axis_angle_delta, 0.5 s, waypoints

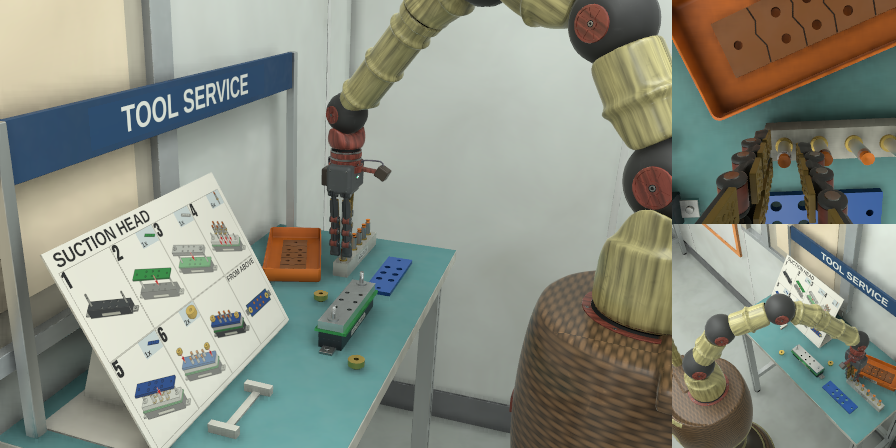R 632 -267 66, -1 0 -100, 12 -99 0, 21. Base. Camera 45 985 605, 41 -85 -34, -90 -44 3

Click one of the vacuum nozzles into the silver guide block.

position: 0.0 0.0 0.0; gripper: 0.0
base: 0.0 0.0 0.0
